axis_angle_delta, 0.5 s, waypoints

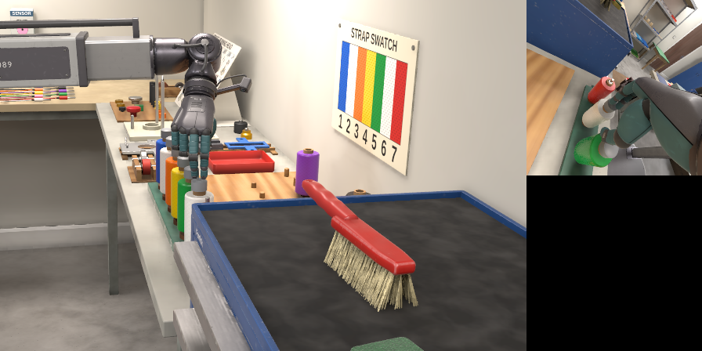R 603 -192 179, -1 -3 -100, -33 -94 3, 47, tips 15 16 122, 24 79 123, 7 78 122, -8 31 78, -18 32 70. Base. Camera 332 -1589 589, 26 92 -28, 96 -26 4

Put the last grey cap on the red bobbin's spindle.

position: 3.8 -1.7 2.6; rotation: 0.25 -0.04 0.97 6.5; gripper: 4.8; thumb: 0.0 0.0 0.0; index: 0.0 0.0 0.0; middle: -0.1 0.1 0.1; ring: 0.0 0.0 -0.1; little: 0.1 0.0 0.0
base: 0.0 0.0 0.0
